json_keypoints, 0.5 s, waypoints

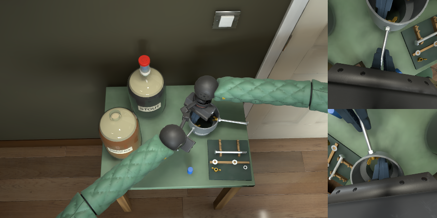R 816 148 88, -13 16 -98, 77 64 0, 0. L 741 206 86, 26 -31 -91, -76 -65 0, 8. Base. Camera 299 372 1297, 44 -8 -90, -19 -98 0
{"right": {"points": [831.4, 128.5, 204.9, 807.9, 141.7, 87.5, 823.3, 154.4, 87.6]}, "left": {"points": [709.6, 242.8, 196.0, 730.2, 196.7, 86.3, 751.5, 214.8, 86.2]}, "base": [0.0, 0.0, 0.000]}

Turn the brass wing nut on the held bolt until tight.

{"right": {"points": [829.7, 126.7, 189.8, 806.7, 140.1, 72.4, 822.1, 152.8, 72.5]}, "left": {"points": [709.5, 243.3, 196.0, 733.2, 199.1, 86.5, 748.5, 211.9, 86.5]}}
